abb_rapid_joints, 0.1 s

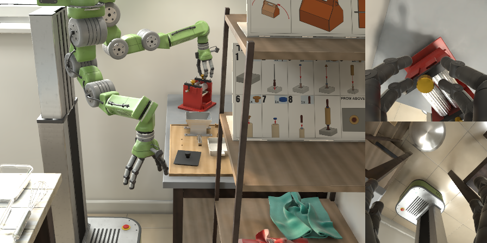R joints 52 -29 79 53 135 128 -138, 315 -493 87, 0 0 -100, -76 -65 0, 126, tips 18 -74 147, 18 74 147, -18 74 147, -18 -74 147. L joints 28 14 71 17 39 -115 121, 570 456 171, 13 5 -99, 37 -93 0, 38, tips 18 27 147, 18 -27 147, -18 -27 147, -18 27 147. Torso joints 812. Base. Camera 429 -1801 869, 1 92 -40, 100 0 2
T_ROB_R: MoveAbsJ [51.7,-29.3,78.9,52.7,134.6,127.5,-137.6], vmax, fine, tool0;
T_ROB_R: g_MoveTo 126.1;
T_ROB_R: Set_thumb [18.4,-73.9,146.7];
T_ROB_R: Set_index [18.4,73.7,146.7];
T_ROB_R: Set_middle [-18.4,73.7,146.7];
T_ROB_R: Set_ring [-18.4,-73.7,146.7];
T_ROB_L: MoveAbsJ [28.3,14.1,70.7,16.9,38.8,-114.8,121.4], vmax, fine, tool0;
T_ROB_L: g_MoveTo 37.9;
T_ROB_L: Set_thumb [18.4,26.9,146.9];
T_ROB_L: Set_index [18.4,-27.0,146.5];
T_ROB_L: Set_middle [-18.4,-26.8,146.6];
T_ROB_L: Set_ring [-18.4,26.6,146.6];
Set_torso [811.6];
Set_base [0.0,0.0,0.0];

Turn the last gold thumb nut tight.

T_ROB_R: MoveAbsJ [51.7,-29.2,78.5,52.8,134.9,127.2,-137.4], vmax, fine, tool0;
T_ROB_R: Set_index [18.4,73.6,146.7];
T_ROB_R: Set_middle [-18.4,73.6,146.7];
T_ROB_L: MoveAbsJ [27.2,14.9,70.4,15.6,34.5,-115.2,151.6], vmax, fine, tool0;
T_ROB_L: g_MoveTo 37.7;
T_ROB_L: Set_index [18.4,-26.5,146.5];
T_ROB_L: Set_middle [-18.4,-27.2,146.7];
T_ROB_L: Set_ring [-18.4,26.8,146.7];
Set_torso [813.5];
Set_base [-0.1,-0.1,0.0];
